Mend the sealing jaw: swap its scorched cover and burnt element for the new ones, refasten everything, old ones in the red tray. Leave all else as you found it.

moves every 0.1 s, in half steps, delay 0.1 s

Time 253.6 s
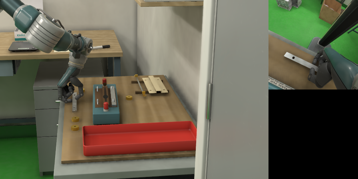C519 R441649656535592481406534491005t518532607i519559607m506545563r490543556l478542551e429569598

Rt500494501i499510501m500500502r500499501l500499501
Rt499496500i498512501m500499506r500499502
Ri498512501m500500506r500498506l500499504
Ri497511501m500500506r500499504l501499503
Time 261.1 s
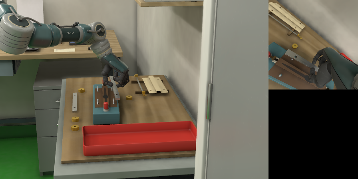C519 R483630641485599498598515509004t517533607i520559609m506545563r490543556l478542551e411565578

R573550495493504490500
R572552493492504488500
R565548493492504488500
R554542495493502490500e525518538
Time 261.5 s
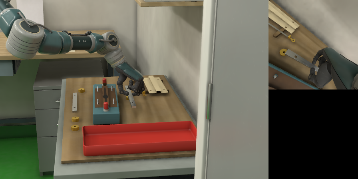C519 R498639640492599493599509505004t517533607i520559609m506545563r490543556l478542551e417571587

R537534498496502493500
R519526500
R504522499
R500518500
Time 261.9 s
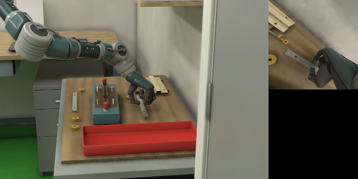C519 R507647639496599491600505504004t517533607i520559609m506545563r490543556l478542551e421575593

R498512501499500498500
Rt502507496i501492496
Rt501502499i500497498
Rt500499500i500501500
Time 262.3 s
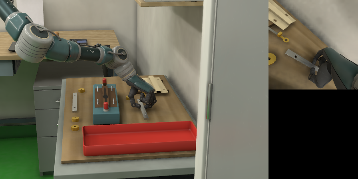C519 R507650639496599490600504504004t517533606i520559609m506545563r490543556l478542551e421576594

Rt500498500
Rt500497500i500502500
Rt500497501i500503500
Rt499494501i499507500m500499502r500499501l500499501
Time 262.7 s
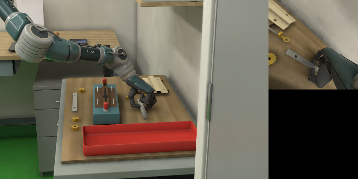C519 R507650639496599490600504504007t517531606i520560609m506545563r490543556l478542551e421576594

Rt500495500i498507499m500499505r500499502l500500503
Rt500498500m500498507r500498506l500499504
Rm500499507r500499504l501497504
Rm500500506r500499507l501498504
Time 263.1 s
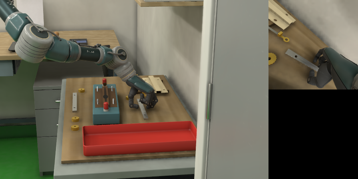C519 R507650639496599490600504504015t517526607i518568608m506544568r490542558l478541554e421576594

Ri499500499r500499505l501499504
Rr500499503
Rm500500501r500500502
Rt500500499r500500501
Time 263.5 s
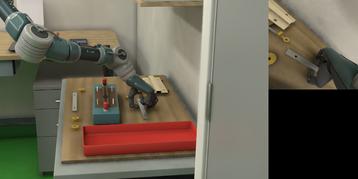C519 R507650639496599490600504504015t517526607i517568607m506543574r490540565l479539559e421576594

R497494502
R491478501502500499500
R481460503t500498500i500501500
R452448503503498498500
R425446506506496498500i500501500
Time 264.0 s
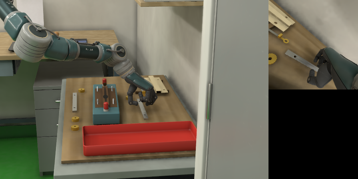C519 R506646639497600491600503504015t517526606i517568607m506543574r490540566l479539559e419575592

R405452505507496500500e451468436
R396460506509496499500
R397470508509496499500
R405482508507496500500
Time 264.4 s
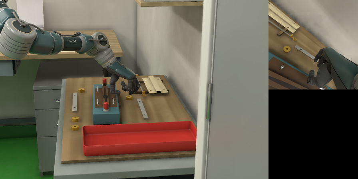C519 R488636640499600496600501507017t517525606i517569607m506543574r490540566l479539559e409569579

R432498506504496499500
R462514504503498501500
R483514504
hold
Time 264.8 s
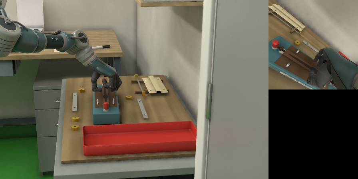C519 R473635641499600500600501509017t517525606i517569607m506543574r490540566l479539559e401566573

hold
hold
hold
Re482520502
Re469540508
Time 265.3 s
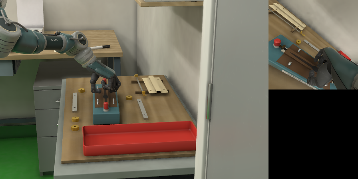C519 R473636641499600500600501509017t517525606i517569607m506543574r490540566l479539559e401566573

R496502501500500500500e464546511
Re467546515
Re464550519
Re463552524
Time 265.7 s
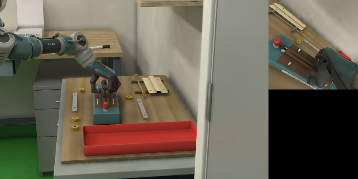C519 R473636641499600500600501509017t517525606i517569607m506543574r490540566l479539559e395575576

Re462554530
R497500502500500500500e462556537
Re461556542
Re461556550
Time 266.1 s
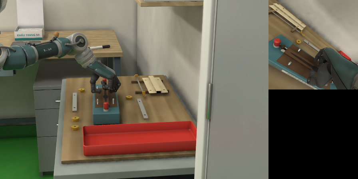C519 R473636641499600501600501509017t517525606i517569607m506543574r490540566l479539559e387587582

Re466554554
R497500502e476536537
hold
hold
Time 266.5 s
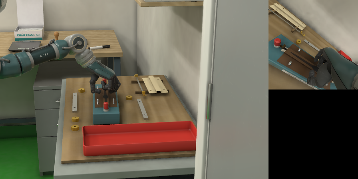C519 R472636641499600501600501509017t517525606i517569607m506543574r490540566l479539559e380597592

hold
R499500503
R501506502
R501514502
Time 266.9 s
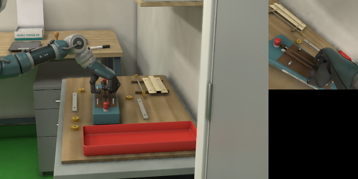C519 R473636641499600501600501509017t517525606i517569607m506543574r490540566l479539559e380598592

R499518503
R497518502
hold
R498504501
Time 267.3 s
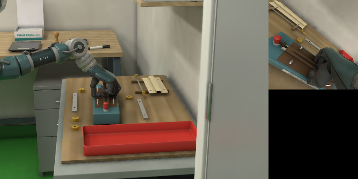C519 R473639641499600501600500509017t517525606i517569607m506543574r490540566l479539559e380598593

Rt500503500i500498501
Rt500505500i500496501
hold
Rt501503500i501496501
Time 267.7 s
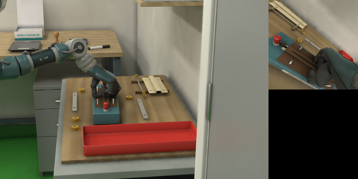C519 R473639641500600501600500509012t517528606i517566607m506543574r490540566l479539559e380598593

Ri501496501
Rt500497500i500496501
Ri500496501
Rt500501500i500499500
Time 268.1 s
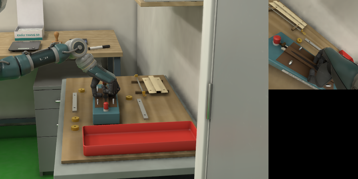C519 R473639641500600501600500509010t517528606i518562607m506543574r490540566l479539559e380598593

Rt500505499i500499499m500500497r500500497l500501498
Ri500498499l501500497
R497500502t501505499i501496499m500500497r500500497l501500497
R498492501m500500497r500500497l501501498
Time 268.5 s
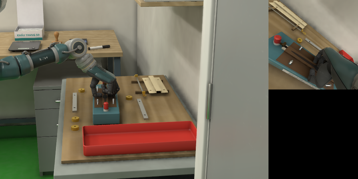C519 R473639641500600501600500509008t517530606i518562607m506543572r490540563l479539557e380598593

R498482501m500500497r500500497l501500498
R498472501m500500497r500500497l500500498
R498468501
R498466501m500500497r500501497l500500498
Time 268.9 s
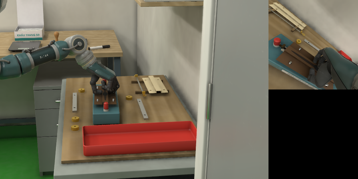C519 R473636641499600501600501509008t518530607i519562608m506543568r490540560l479539554e380598593

R498466501
R498478504m500500497l500501498
Rm500501497r499501498
R498498501
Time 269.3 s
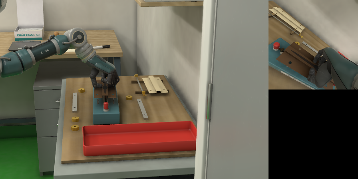C519 R473630641499600501600501509008t518530607i519562608m506544565r490541558l479540552e382597592

hold
R499498498499502498500t499503498i500495497m500501499r500502499l500501499
R503494483499510498500
R509488466500522500500
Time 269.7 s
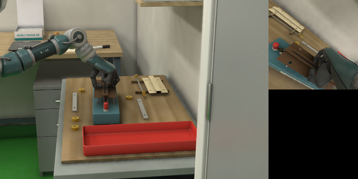C519 R473630640500600500600500508009t518530607i518562608m506545563r490543556l478541551e382597591

R517490439500538500500
R523494418500552500500
R526496404499560498500
R528496400497564499500
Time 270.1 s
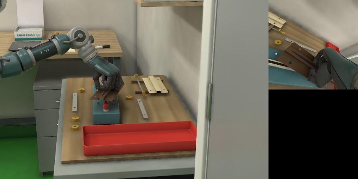C519 R477629626500600501597500478009t517530607i518562608m506545562r490543556l478541551e381597592

R529498398497564499500
R530498399499564498500
R530504399499564498500
R530510399497564499500e544496516
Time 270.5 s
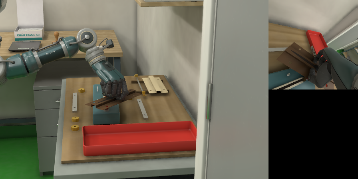C519 R484629604501600500577500436009t517530607i518562608m506545562r490543556l478541551e385599596

R528518400497564499500
R526524401499562498500
R525528407499558498500
R525526414497554499500
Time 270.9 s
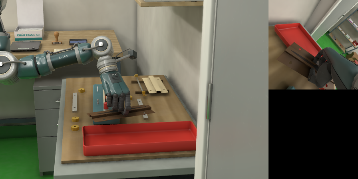C519 R490633582501600500541500409009t517530607i518562608m506545562r490543556l478541551e395599600

R519524435497542499500
R511520459499528498500
R504510481
hold
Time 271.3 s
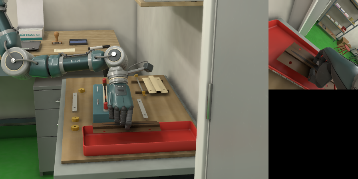C519 R494638570501600499515499401009t517530607i518562608m506545562r490543556l478541551e406596604

hold
hold
R498512501
R498526501
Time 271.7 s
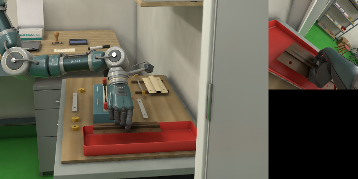C519 R494639569501600499515499401009t517530607i518562608m506545562r490543556l478541551e406595604

R497534502
R497534502
R497532502500502500500
R498528504
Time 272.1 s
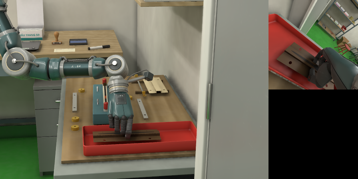C519 R494646569501600499515499401009t517530607i518562608m506545562r490543556l478541551e406596605

R499516503
Rt500502499i501496499
R497498499t500501500i500499500
Rt500499500i500501500
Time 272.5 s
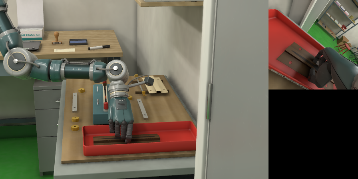C519 R494649569501600499514499401009t517530607i518562608m506545562r490543556l478541551e407596606

Rt500498500
Rt500498500i500502500
Rt500497500i500502500
Rt500497500i500503500
hold
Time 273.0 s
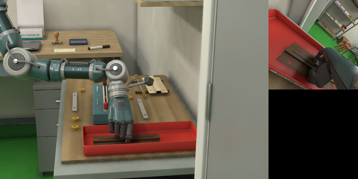C519 R494649569501600499514499401013t517527607i518565608m506545562r490543556l478541551e407596606

hold
hold
R498476504
R496456508500498500500t500501500i500499500m500498512r500497510l501498509
R491450527503490501500t500502500i499500500m500499509r500497507l501498506e486500485
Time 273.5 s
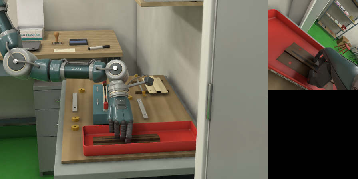C519 R494648569501600499514499401016t517526607i518567608m506545562r490543556l478541551e406596606

R486456555507482500500l500499505
R481462580512474500500m500500504r500500502l500500502
R475468597512470500500r500500502
R474472603513468498500r500500502
